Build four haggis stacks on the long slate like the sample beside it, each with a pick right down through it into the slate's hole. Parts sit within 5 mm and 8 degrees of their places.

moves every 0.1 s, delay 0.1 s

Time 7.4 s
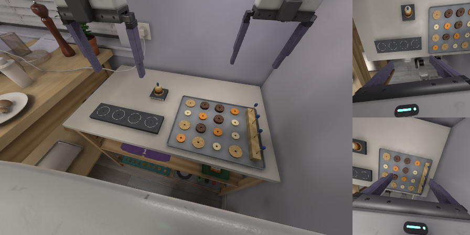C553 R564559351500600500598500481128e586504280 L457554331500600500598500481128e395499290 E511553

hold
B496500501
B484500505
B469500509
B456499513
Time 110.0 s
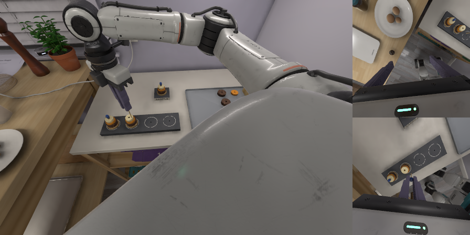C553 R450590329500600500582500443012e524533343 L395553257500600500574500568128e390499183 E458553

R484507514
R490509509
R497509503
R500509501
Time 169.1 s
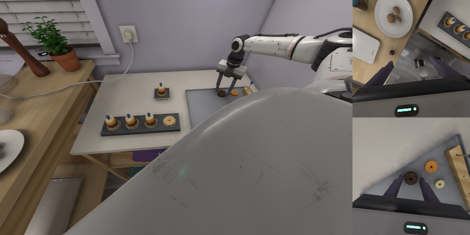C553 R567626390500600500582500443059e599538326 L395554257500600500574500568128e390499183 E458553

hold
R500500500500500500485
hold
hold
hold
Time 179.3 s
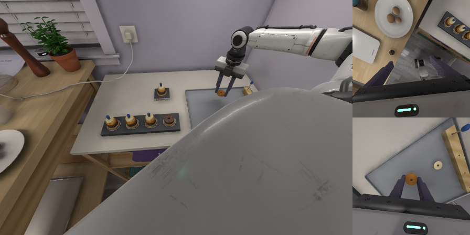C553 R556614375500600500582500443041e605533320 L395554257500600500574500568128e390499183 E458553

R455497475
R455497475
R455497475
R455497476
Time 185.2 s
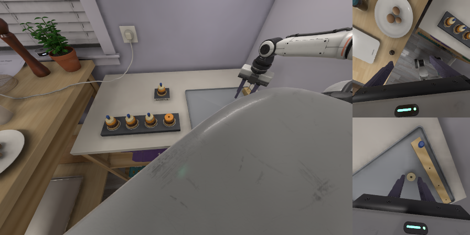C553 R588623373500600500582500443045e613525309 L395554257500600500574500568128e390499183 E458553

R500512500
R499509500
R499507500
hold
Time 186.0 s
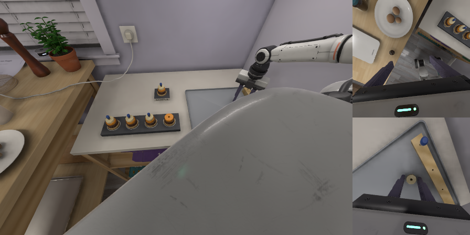C553 R588629373500600500582500443045e612527311 L395554257500600500574500568128e390499183 E458553

hold
hold
hold
R500489500
R498478499
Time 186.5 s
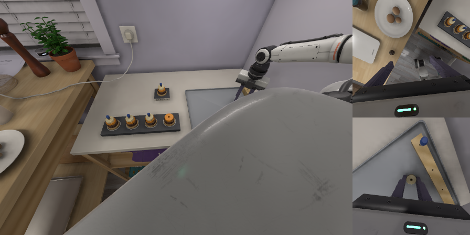C553 R588629373500600500582500443034e612527311 L395554257500600500574500568128e390499183 E458553

R485474494
R469475489
R458480486
R452487484e498506505
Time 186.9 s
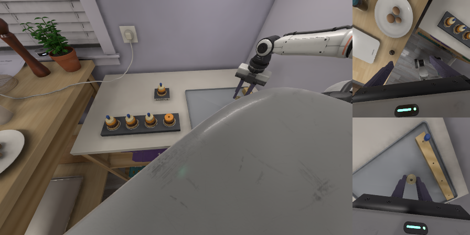C553 R581618371500600500582500443034e613524308 L395554257500600500574500568128e390499183 E458553

R450492482
R450494482
R450496482
R450496482
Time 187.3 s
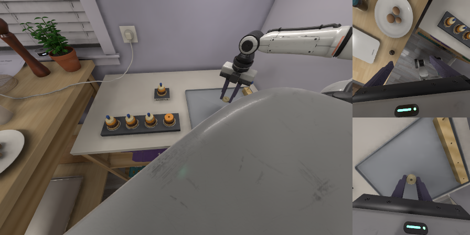C553 R559614363500600500582500443034e611527312 L395554257500600500574500568128e390499183 E458553

R449495482
R449495482
R450495482
R450495482
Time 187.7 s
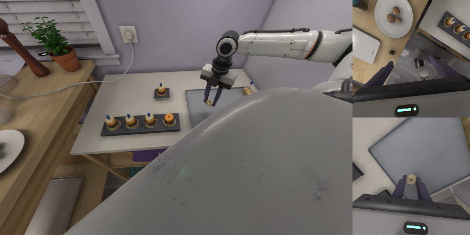C553 R537611355500600500582500443034e604534322 L395554257500600500574500568128e390499183 E458553

R449496482
R449496482
R450496483e456516525
R451497483
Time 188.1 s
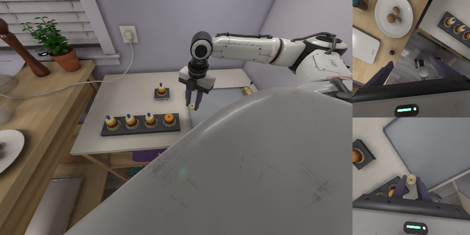C553 R514609346500600500582500443034e588544334 L395554257500600500574500568128e390499183 E458553

R455499484
R462501486
R473504490
R483505494
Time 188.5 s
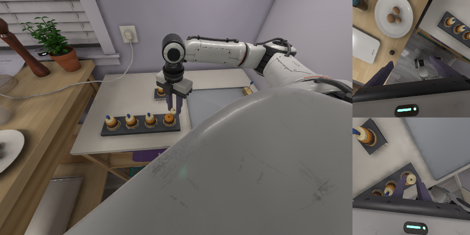C553 R495609339500600500582500443034e569550342 L395554257500600500574500568128e390499183 E458553

R492504497
hold
hold
hold
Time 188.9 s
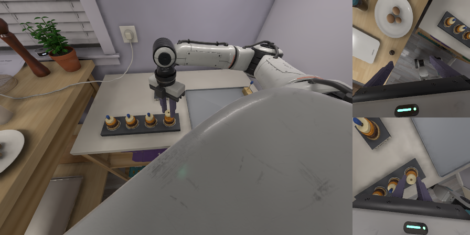C553 R490610338500600500582500443034e564551343 L395554257500600500574500568128e390499183 E458553

hold
R500505500
R500510500
R500510500
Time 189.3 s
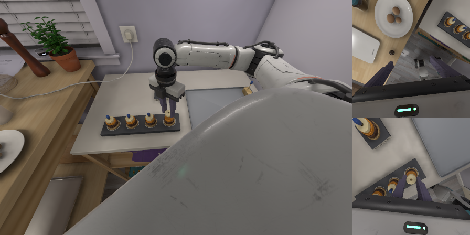C553 R490611338500600500582500443034e565552343 L395554257500600500574500568128e390499183 E458553

R500508500
R500505500
R500503500500500500509
hold
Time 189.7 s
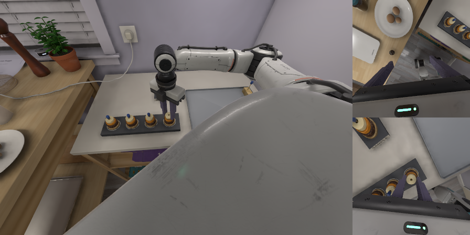C553 R490615338500600500582500443034e565553342 L395554257500600500574500568128e390499183 E458553

hold
hold
hold
hold
R500490500
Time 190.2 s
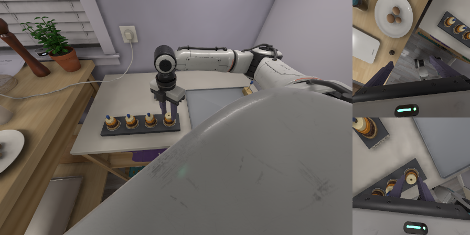C553 R490615338500600500582500443043e565553342 L395554257500600500574500568128e390499183 E458553

R503480502
R516477508
R531479515500500500482
R542485519
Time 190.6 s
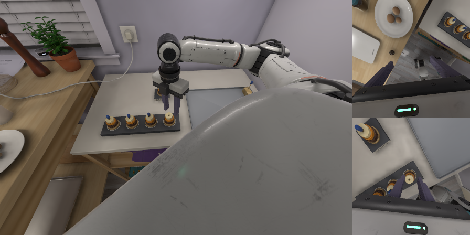C553 R495607340500600500582500443043e568550342 L395554257500600500574500568128e390499183 E458553

R546491521
R547496522
R548497523
R547498523
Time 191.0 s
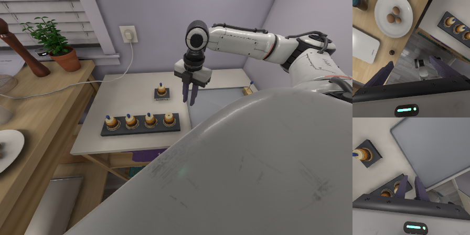C553 R515603350499600500582500443025e587543335 L395554257500600500574500568128e390499183 E458553

R547499523
R548498523
R548498523
R547499523
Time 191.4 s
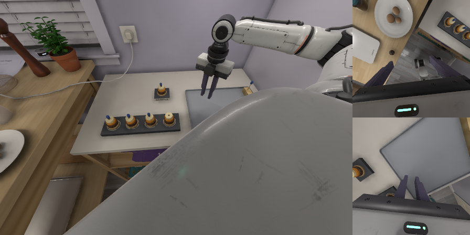C553 R536602360499600500582500443025e601535325 L395554257500600500574500568128e390499183 E458553

R547499523
R548498523e512492485
R547498523e510496487
R547498522
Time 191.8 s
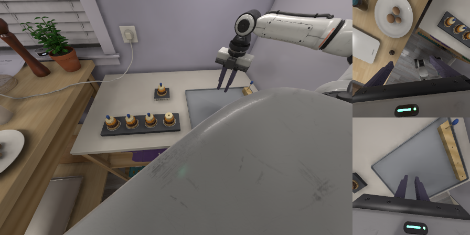C553 R558602371499600499582500443025e608530316 L395554257500600500574500568128e390499183 E458553

R548499522
R548499522
R547499523
R547500523
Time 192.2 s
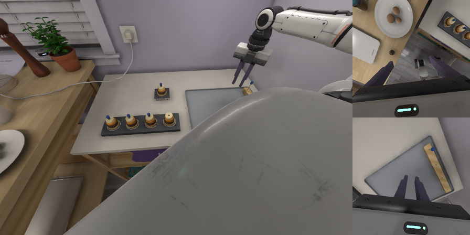C553 R579601381499600499582500443025e611529313 L395554257500600500574500568128e390499183 E458553

R546501522
R542502520
R535503517
R524506513
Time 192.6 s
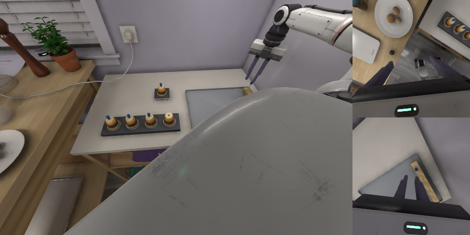C553 R598602390499600499582500443025e609530316 L395554257500600500574500568128e390499183 E458553

R515507509
R507504504
hold
hold
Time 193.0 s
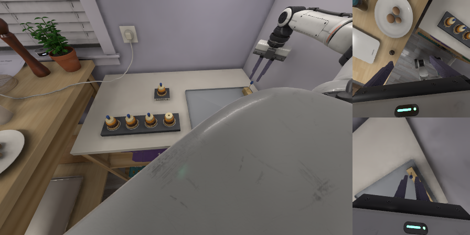C553 R604604393499600500582500443025e607532318 L395554257500600500574500568128e390499183 E458553

hold
hold
R501507501
R501513502
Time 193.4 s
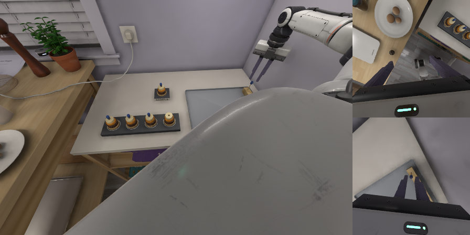C553 R604604393500600500582500443025e607532318 L395554257500600500574500568128e390499183 E458553

R500515502
R501513501
R501510500
R500507500
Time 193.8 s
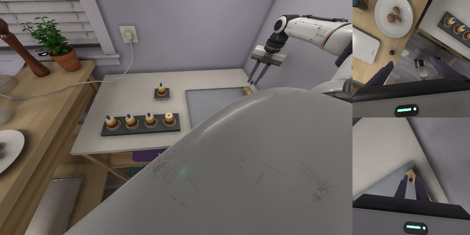C553 R605610394500600500582500443025e606533320 L395554257500600500574500568128e390499183 E458553

hold
hold
R500500500500500500482
hold
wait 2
